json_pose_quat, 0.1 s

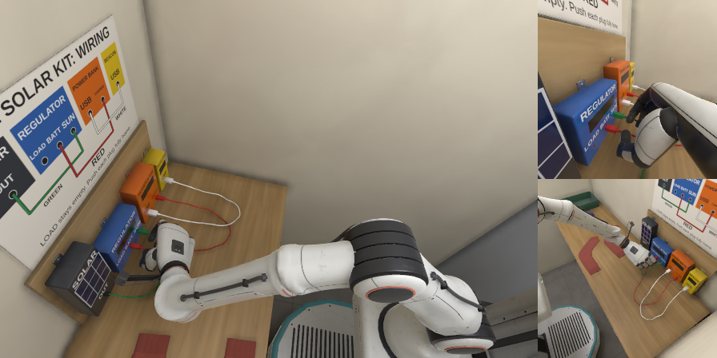R 811 -100 94, 58 -15 -80, 2 -98 20, 6, tips 24 47 155, 25 87 157, 9 61 105, -14 57 94, -30 56 84. Camera 530 238 892, -2 -66 -75, -97 -15 16
{"arm": {"position": [0.811, -0.100, 0.094], "rotation": [0.090, 0.948, 0.041, 0.304], "gripper": 0.006, "thumb": [0.024, 0.047, 0.155], "index": [0.025, 0.087, 0.157], "middle": [0.009, 0.061, 0.105], "ring": [-0.014, 0.057, 0.094], "little": [-0.030, 0.056, 0.084]}}

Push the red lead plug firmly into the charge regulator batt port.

{"arm": {"position": [0.796, -0.100, 0.106], "rotation": [0.090, 0.948, 0.040, 0.303], "gripper": 0.009, "thumb": [0.024, 0.044, 0.155], "index": [0.024, 0.089, 0.157], "middle": [0.008, 0.062, 0.105]}}
